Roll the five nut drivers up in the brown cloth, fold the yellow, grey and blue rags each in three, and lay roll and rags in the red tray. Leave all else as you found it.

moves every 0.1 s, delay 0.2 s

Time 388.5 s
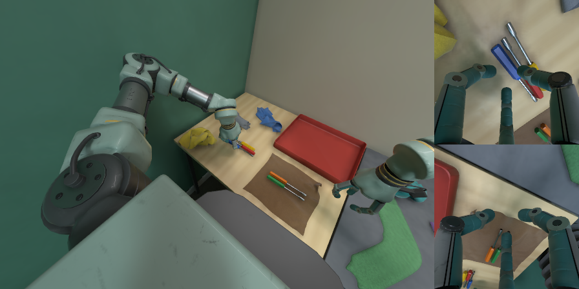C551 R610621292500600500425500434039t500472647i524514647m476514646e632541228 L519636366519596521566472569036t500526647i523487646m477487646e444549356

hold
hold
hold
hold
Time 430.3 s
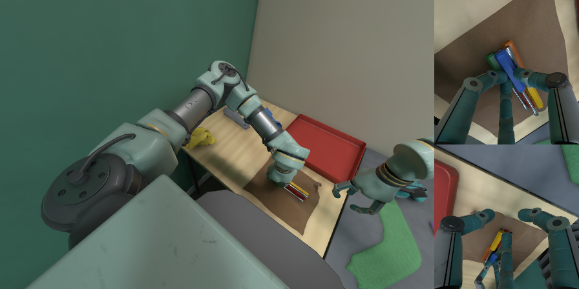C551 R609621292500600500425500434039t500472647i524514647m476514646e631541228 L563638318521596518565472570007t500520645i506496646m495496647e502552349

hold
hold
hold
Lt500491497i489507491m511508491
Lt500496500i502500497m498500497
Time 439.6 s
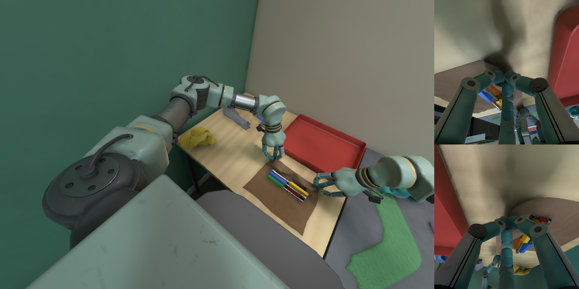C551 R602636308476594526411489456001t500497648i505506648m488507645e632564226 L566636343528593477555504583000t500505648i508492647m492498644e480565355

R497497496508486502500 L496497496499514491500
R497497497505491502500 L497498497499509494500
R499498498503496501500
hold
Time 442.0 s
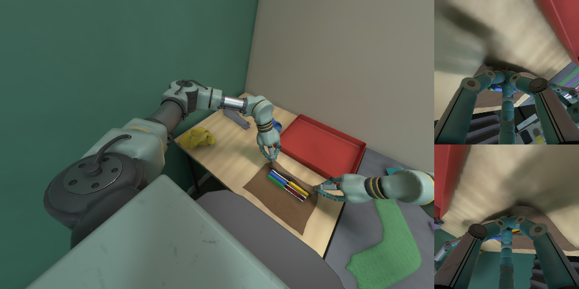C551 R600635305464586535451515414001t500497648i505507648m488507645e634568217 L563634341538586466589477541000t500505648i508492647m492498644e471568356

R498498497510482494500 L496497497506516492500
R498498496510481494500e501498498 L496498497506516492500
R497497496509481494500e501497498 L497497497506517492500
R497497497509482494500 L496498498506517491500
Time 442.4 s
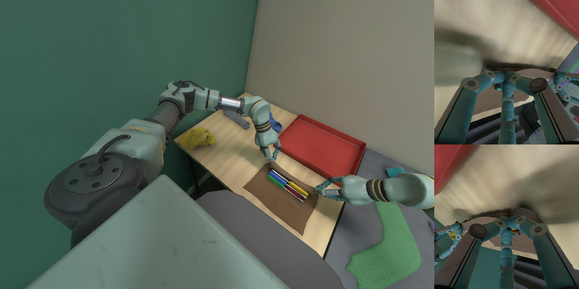C551 R599634304462585537473529408001t500497648i505507648m487507645e634568215 L562634340540584464592465520000t500505647i508492647m492498644e469569356

R497498497509482494500 L496498498506517491500
R497499497509482493500 L496499497507517492500
R497499496509482492500 L497498496508517492500
R497499496509482492500 L497498497508517492500
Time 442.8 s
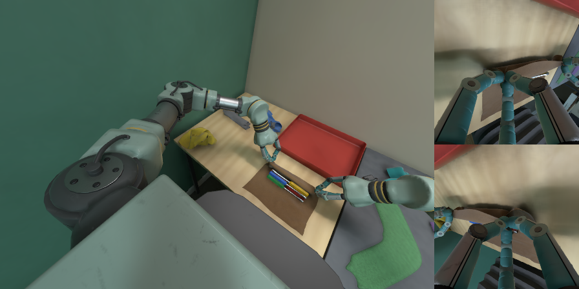C551 R599634303459583538498540409001t500497648i505507648m487507645e635567214 L561633339541583462589455497000t500505647i508492647m492498644e467569356

R498499497509482492500 L497499497508518492500
R498499497509482492500 L497499497508518492500
R497499497509482491500 L497499497509517492500
R497499497509482491500 L497499497509517492500
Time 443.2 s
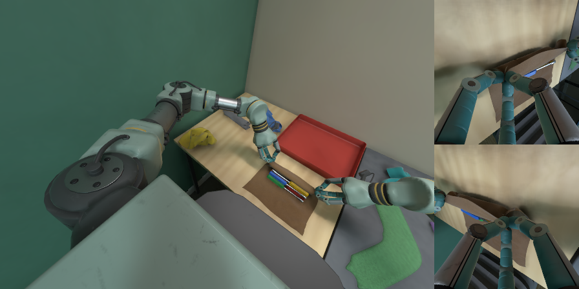C551 R598634302459583538522550416001t500497648i505507648m487507645e635567213 L560633338541583461581447474000t500505647i507492647m492498644e466570356

R497498497509482491500 L497499498509517492500
R498498497509482492500 L497498498509517492500
R498499497509482492500 L497498498509517492500
R498499497509482492500 L497498497508517492500
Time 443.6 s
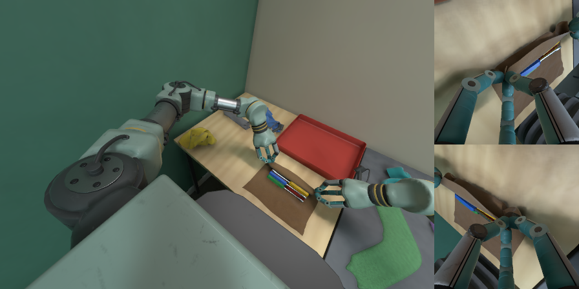C551 R597634302459583538545555430001t500497648i505507648m487507645e635567212 L559633337541583462567444451000t500505647i507492647m492498644e466570356

R497499497508482492500 L497499497508518492500
R498499496508483492500 L497499497508517492500
R497499497508484492500 L497499497508516492500
R498499497507486493500 L497499498507514493500
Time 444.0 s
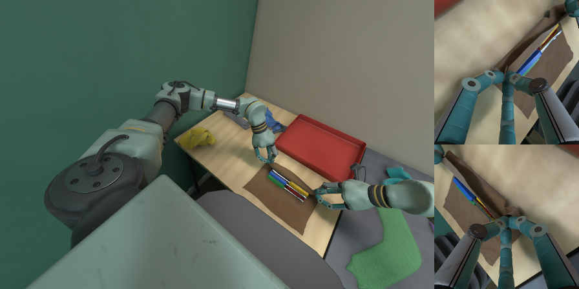C551 R597634301459583538565556449001t500497648i505507648m487506645e635567212 L558633337541583461549444433000t500505647i507492647m492498644e465569356

R498498498505490495500 L498498498505509496500
hold
hold
hold
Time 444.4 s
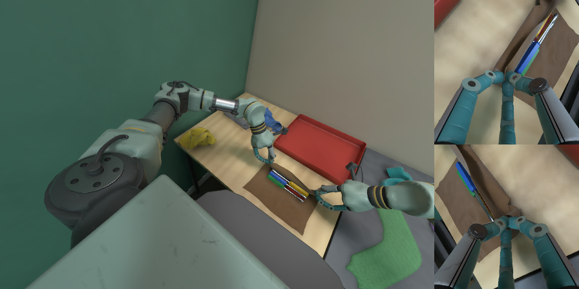C551 R596634300459583538577554466001t500497648i505507648m487506645e635567211 L558633336541583462531448421000t500505647i507492647m492498644e464569356

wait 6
R499499499
L499499499500501499500
R497499497501498499500 L497499497501503499500
R495500495502496498500 L495500495502504498500
R493500492503494497500 L493500492503505497500
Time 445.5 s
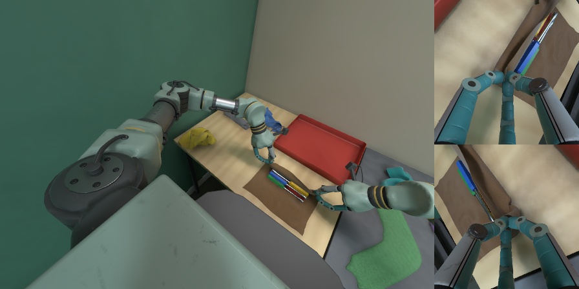C551 R596634300459583538578553467001t500497648i505507648m487506645e635567211 L558633336541583462531448420000t500505647i507492647m492498644e464569356

R493500492503494497500 L492500492503506497500e495499500
R492501492503494497500 L491501492503506497500e496499500
R493502492503494497500 L492502493503506497500e497500500
R492503491503494498500 L492504492503506498500e497502500
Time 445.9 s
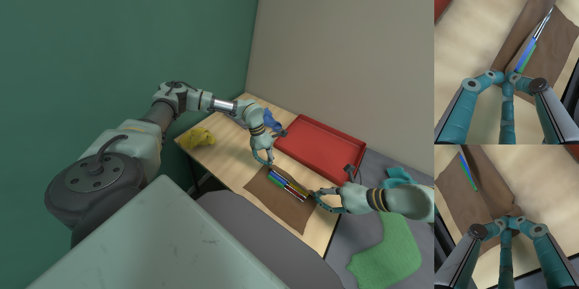C551 R594634298459583538581552474001t500497648i505507648m487506645e635567210 L556634334541583462524449417000t500505647i507492647m492498644e462569356

R493503492503494498500 L493504492503506498500e497502500
R493503493502495498500 L493502493503505498500
R494502494502496498500 L494502494502504498500
R496501495501497498500 L495501496
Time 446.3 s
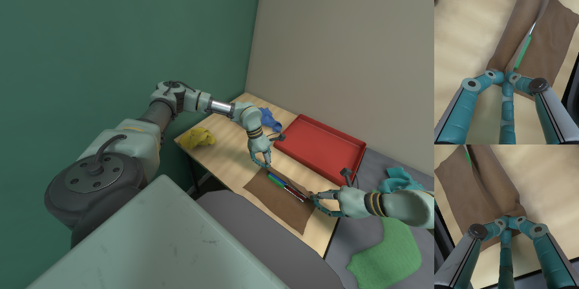C551 R592635296459583538584550482001t500497648i505507648m487506645e635567208 L553635332541583462516452414000t500505647i507492647m493498643e461569356

hold
hold
hold
hold
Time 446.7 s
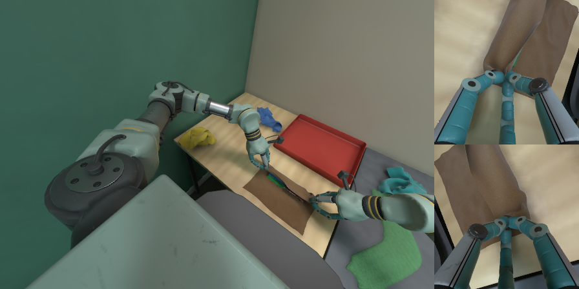C551 R590636294459583538586549486001t500497648i505507648m487506645e635567207 L552636330541583462512453413000t500505647i507492647m493498643e459569356

R498500498 L498501498501501500500
R497502497500499499500 L497503496502502500500
R496504496499499498500 L496505495503502501500
R496505496498499497500 L496505495503502501500
R496505497497499496500 L496505495504502502500
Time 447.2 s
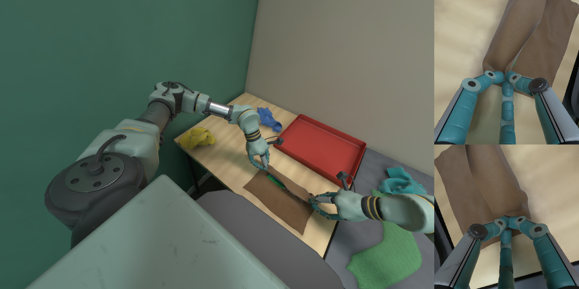C551 R590637294459583538587548487001t500497648i505507648m487506645e635568207 L551637330540583462511454412000t500505647i507492647m493498643e459570356

R497505497497500496500 L496505496504501503500
R498504498497500496500 L497505496504500504500
R498504497496500496500 L497506497504500504500
R498503498
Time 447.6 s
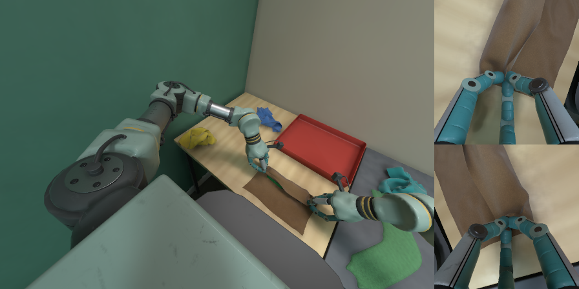C551 R589639293463586535589544486001t500497648i505507648m487506645e635567210 L550639328537586465511459410000t500505647i507492647m493498643e460569356

hold
hold
hold
hold
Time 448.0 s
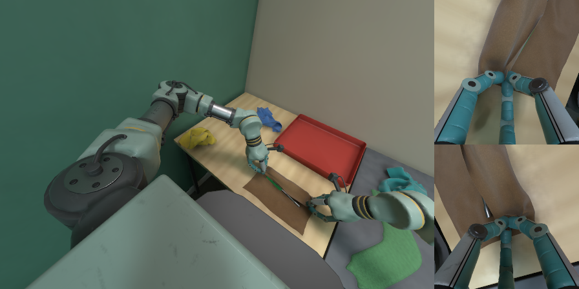C551 R589641292465588532590541485001t500497648i505507648m487506645e635567212 L550641328535588467512462408000t500505647i507492647m493497643e462569356

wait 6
Rt500509494i489490492m508496496 Lt500491495i490510493m505501498
Rt500498498i499496496m503499499 Lt500501497i499505496m498498500
Rt500485500i509502498m498503500 Lt500512499i508500499m491494503
Rt500482500i512504499m496504501 Lt500514500i510498500m489493504
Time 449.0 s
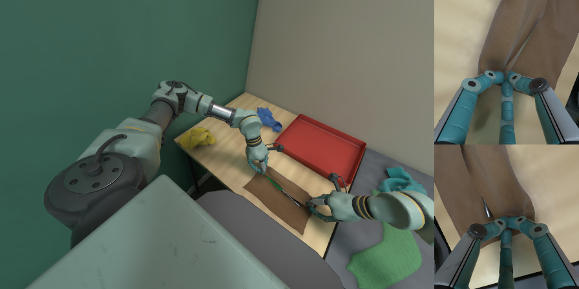C551 R589641292465588532590541485001t500497647i505506648m487506645e635567212 L550641328535588467512462408000t500505647i507492647m493497643e462569357

Rt500485499i512505500m495504501 Lt500513500i511496501
Rt500494499i507503501m497502501 Lt500506500i506497500m496497501
Li502499500
hold
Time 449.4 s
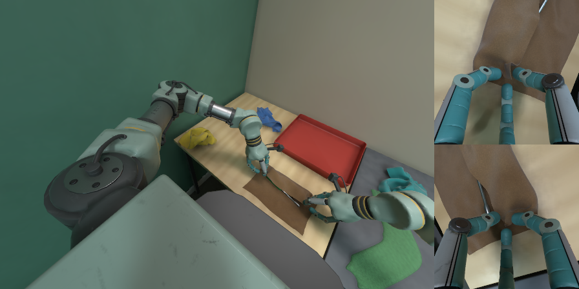C551 R589641292465588532590541485023t500479647i516509646m483509646e635567212 L550641328535588468512462408022t500520646i516491647m483491647e462569357

hold
Rt500501500
Lt500499500
hold
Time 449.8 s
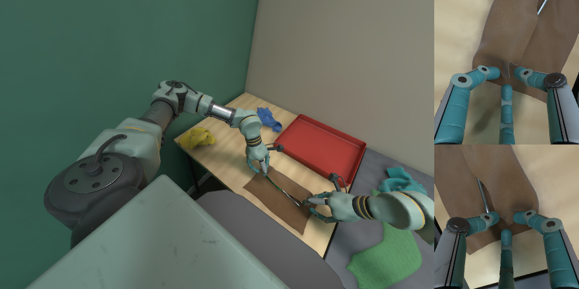C551 R589641292465588532590541485024t500479646i517510647m483510646e635567212 L550641328535588468512462408024t500521646i517490646m483490646e462569357

hold
hold
hold
hold
hold
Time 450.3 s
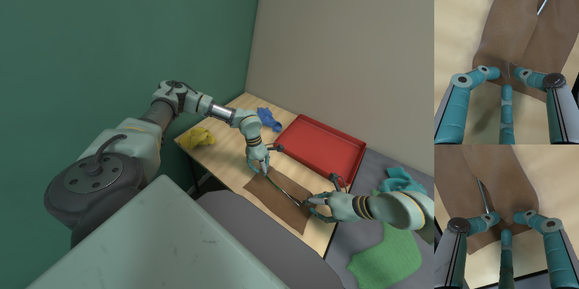C551 R589641292465588532590541485024t500480646i517510647m483510646e635567212 L550641328535588468512462408023t500520646i517490646m483490646e462569357

hold
hold
hold
hold
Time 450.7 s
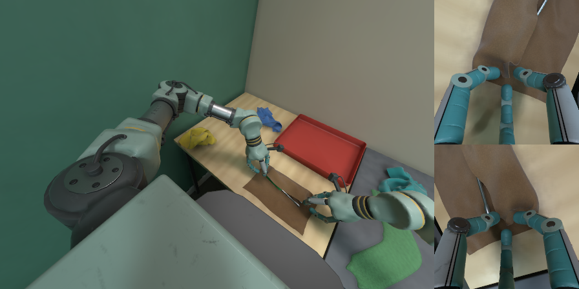C551 R589641292465588532590541485024t500480646i517510647m483510646e635567212 L550641328535588468512462408023t500520646i517490646m483490646e462569357

hold
hold
hold
hold
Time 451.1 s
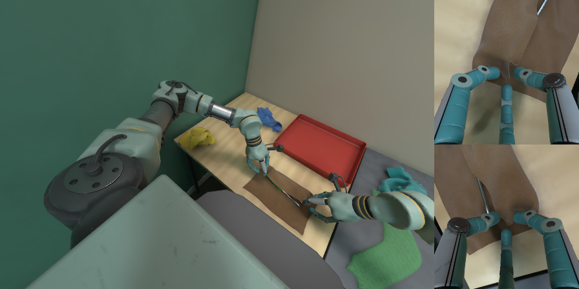C551 R589641292465588532590541485024t500480646i517510647m483510646e635567212 L550641328535588468512462408023t500520646i517490646m483490646e462569357

hold
hold
hold
hold
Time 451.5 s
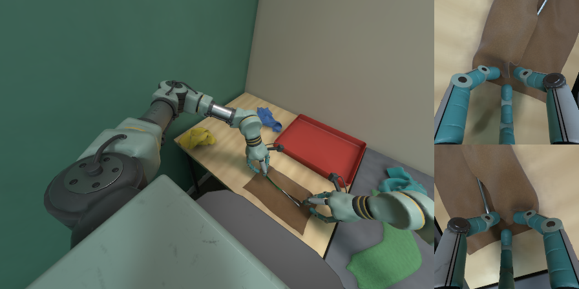C551 R589641292465588532590541485024t500480646i517510647m483510646e635567212 L550641328535588468512462408023t500520646i517490646m483490646e462569357

hold
hold
hold
hold
hold
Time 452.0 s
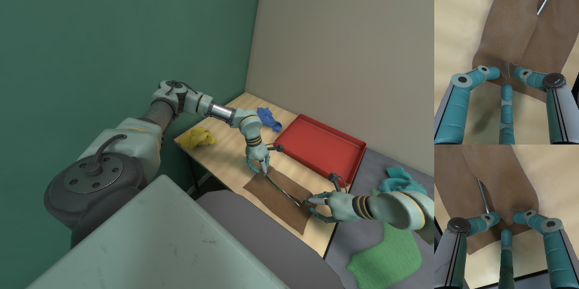C551 R589641292465588532590541485024t500480646i517510647m483510646e635567212 L550641328535588468512462408023t500520646i517490646m483490646e462569357

hold
hold
hold
hold
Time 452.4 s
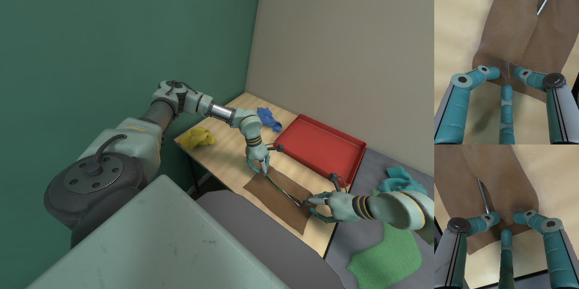C551 R589641292465588532590541485024t500480646i517510647m483510646e635567212 L550641328535588468512462408023t500520646i517490646m483490646e462569357

hold
hold
hold
hold
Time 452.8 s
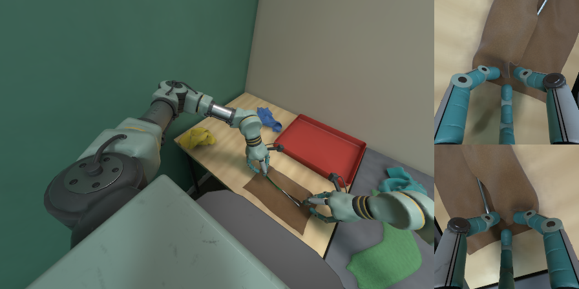C551 R589641292465588532590541485024t500480646i517510647m483510646e635567212 L550641328535588468512462408023t500520646i517490646m483490646e462569357

hold
hold
hold
hold
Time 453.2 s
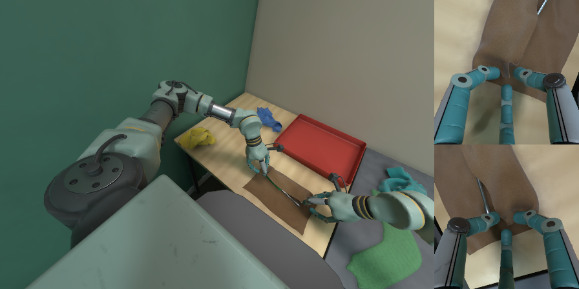C551 R589641292465588532590541485024t500480646i517510647m483510646e635567212 L550641328535588468512462408023t500520646i517490646m483490646e462569357

hold
hold
hold
hold
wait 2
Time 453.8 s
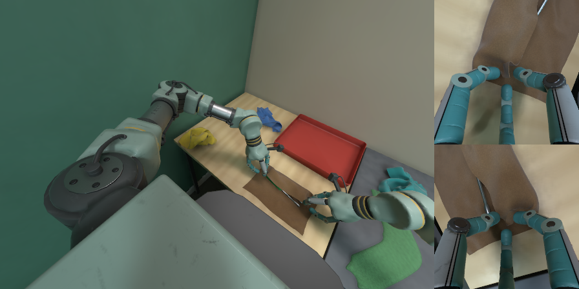C551 R589641292465588532590541485024t500480646i517510647m483510646e635567212 L550641328535588468512462408023t500520646i517490646m483490646e462569357

hold
hold
hold
hold
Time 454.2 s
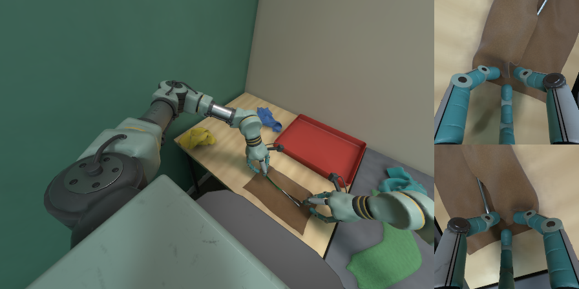C551 R589641292465588532590541485024t500480646i517510647m483510646e635567212 L550641328535588468512462408023t500520646i517490646m483490646e462569357

hold
hold
hold
hold
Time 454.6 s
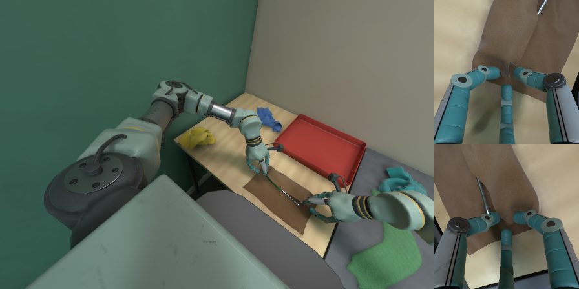C551 R589641292465588532590541485024t500480646i517510647m483510646e635567212 L550641328535588468512462408023t500520646i517490646m483490646e462569357

hold
hold
hold
hold
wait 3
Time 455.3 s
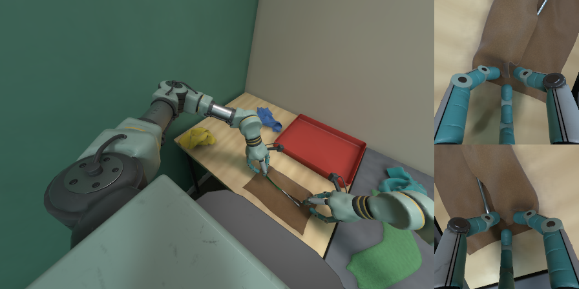C551 R589641292465588532590541485024t500480646i517510647m483510646e635567212 L550641328535588468512462408023t500520646i517490646m483490646e462569357

hold
hold
R501494498 L498495500
R503489496 L496490502
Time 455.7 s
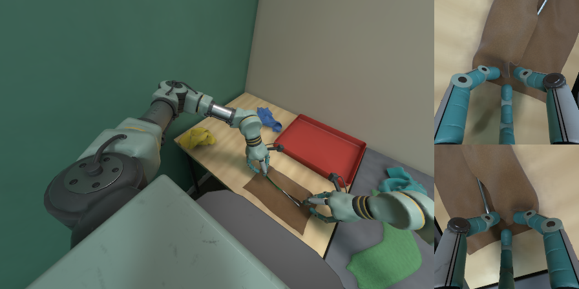C551 R589641292465588532590541485024t500480646i517510647m483510646e635567212 L550641328535588468512462408023t500520646i517490646m483490646e462569357

R505483494 L493484504
R505481493e503486493 L492481505
R505482493 L492482505
R504486494 L494485505
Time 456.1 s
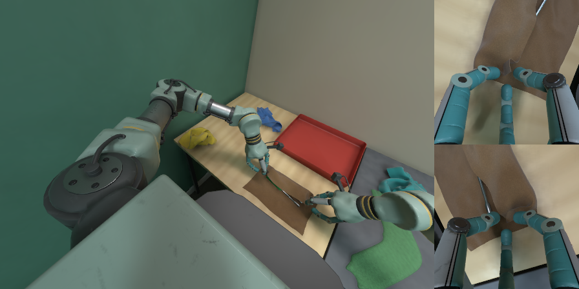C551 R590638291465588532590541485024t500480646i517510647m483510646e635565210 L549638329535588468512462408023t500520646i517490646m483490646e461567357

R502492496 L497491502
hold
R500498499
hold
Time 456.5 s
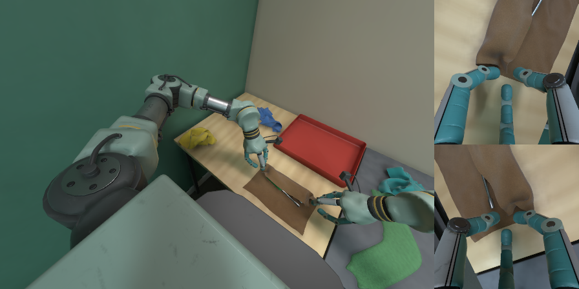C551 R592633290466588532590541485024t500480646i517510647m483510646e636561208 L547633331535588468512462408023t500520646i517490646m483490646e458564357

L499498499
hold
hold
hold
